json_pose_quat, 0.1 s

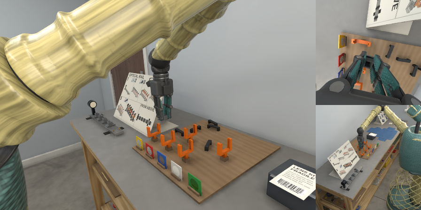R 667 -226 1001, 0 1 -100, 85 -53 -1, 21. Base. Camera -7 -617 1284, 81 50 -30, 50 -86 -8
{"arm": {"position": [0.667, -0.226, 1.001], "rotation": [0.004, -0.875, -0.483, 0.001], "gripper": 0.021}, "base": [0.000, 0.000, 0.000]}

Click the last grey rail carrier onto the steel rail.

{"arm": {"position": [0.654, -0.180, 1.011], "rotation": [0.004, -0.871, -0.492, 0.003], "gripper": 0.000}, "base": [0.000, 0.000, -0.001]}
